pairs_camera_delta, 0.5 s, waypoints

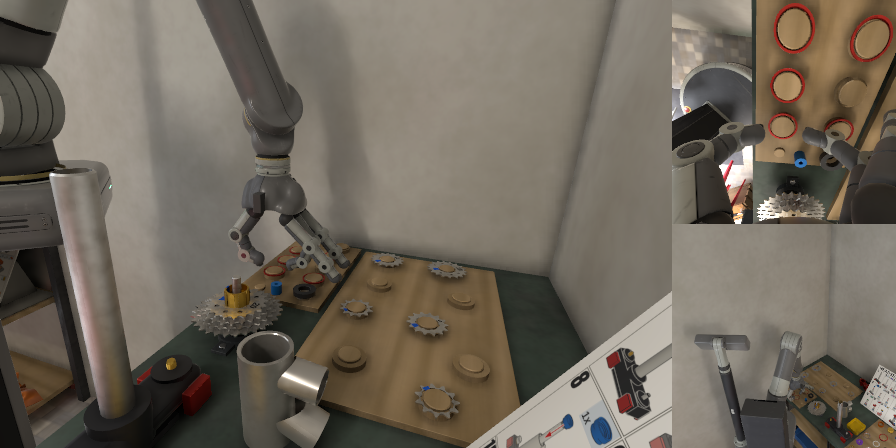R -115 78 679, -3 95 31, 96 11 -24, 45, tips 0 -35 158, 30 125 157, 0 33 160, -30 125 157. Camera 320, 4 -95 -31

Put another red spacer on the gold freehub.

position x=+0 y=+9 z=+3 rotation rx=+0.0 ry=+0.0 rz=-0.1 grip=-4 thumb thumb_x=+0 thumb_y=+2 thumb_z=+0 index index_x=+0 index_y=+0 index_z=+0 middle middle_x=+0 middle_y=-4 middle_z=+0 ring ring_x=+0 ring_y=+0 ring_z=+0
